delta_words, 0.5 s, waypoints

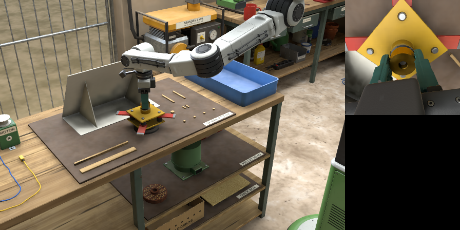R -123 773 1439, 0 100 0, 5 0 -100, 38. Base. Camera 903, 0 50 87, 100 1 0

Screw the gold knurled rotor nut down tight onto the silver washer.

R right 0 cw 3 open 15 B500500500
